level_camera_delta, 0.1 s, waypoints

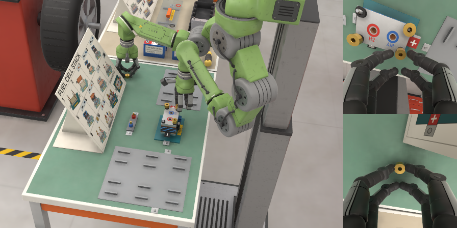R -132 1282 1668, -1 100 -1, -99 -1 -11, 15, tips 18 -15 147, 18 16 147, -18 5 143, -18 -8 144. L 103 1203 1370, 0 100 1, -14 -1 99, 22, tips 19 19 147, 18 -19 146, -18 -10 144, -18 10 143. Base. Camera 1296, 3 67 74, 100 -5 0

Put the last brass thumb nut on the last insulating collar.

R500500500500500499486t500509496i500488496m500499500r500501500 L490500513500392500501t500500500i500500500m500491502r500508502 B500500500
